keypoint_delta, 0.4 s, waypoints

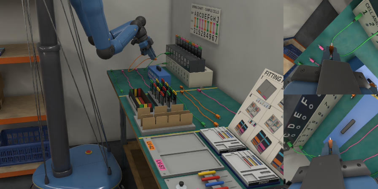R 70 476 1947, 48 87 6, -34 25 -90, 12. L 13 500 2151, 11 99 13, 76 0 -65, 12. Base. Camera 622, 0 35 94, 100 1 0

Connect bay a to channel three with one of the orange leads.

R564540578470502541494497560 L563479528495499490526499485 B500500500
